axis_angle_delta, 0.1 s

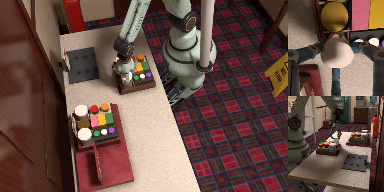R 321 163 121, 0 -12 -99, -85 53 -6, 57, tips 0 -35 146, 33 20 146, -31 18 146. Base. Camera 432 1053 1260, -13 -54 -83, -97 23 0

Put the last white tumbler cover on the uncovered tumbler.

position: -0.1 0.1 -0.4; rotation: -0.23 -0.97 0.00 0.5; gripper: 4.2; thumb: 0.0 0.8 -0.2; index: -1.0 -0.6 -0.2; middle: 1.0 -0.6 -0.3
